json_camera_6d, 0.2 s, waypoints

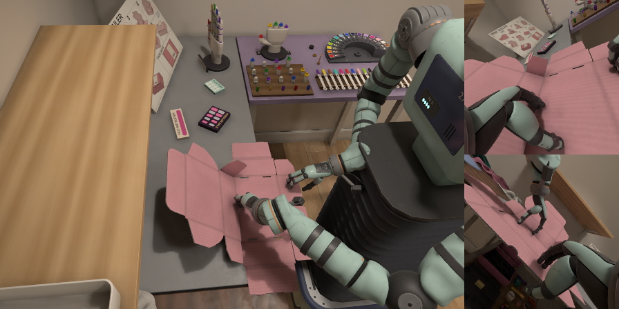R 201 99 1008, -47 59 66, -88 -23 -42, 40, tips 13 13 104, 18 66 105, 4 65 105. L 57 162 932, 5 53 85, 70 59 -41, 61, tips 13 -2 105, 18 -71 106, 4 -78 105. Base. Camera 837, 5 -63 -77
{"right": {"position": [0.201, 0.099, 1.008], "rotation": [0.095, 0.773, -0.627, -0.877, -0.233, -0.420], "gripper": 0.040, "thumb": [0.013, 0.013, 0.104], "index": [0.018, 0.066, 0.105], "middle": [0.004, 0.065, 0.105]}, "left": {"position": [0.057, 0.162, 0.932], "rotation": [0.714, -0.614, 0.337, 0.698, 0.587, -0.410], "gripper": 0.061, "thumb": [0.013, -0.002, 0.105], "index": [0.018, -0.071, 0.106], "middle": [0.004, -0.078, 0.105]}, "base": [0.000, 0.000, 0.000]}

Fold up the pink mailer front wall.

{"right": {"position": [0.200, 0.099, 1.008], "rotation": [0.095, 0.773, -0.627, -0.878, -0.232, -0.419], "gripper": 0.040, "thumb": [0.013, 0.013, 0.104], "index": [0.018, 0.066, 0.106], "middle": [0.004, 0.065, 0.105]}, "left": {"position": [0.058, 0.169, 0.940], "rotation": [0.711, -0.620, 0.333, 0.700, 0.576, -0.423], "gripper": 0.045, "thumb": [0.012, -0.007, 0.105], "index": [0.018, -0.074, 0.106], "middle": [0.003, -0.076, 0.106]}, "base": [0.000, 0.000, 0.000]}
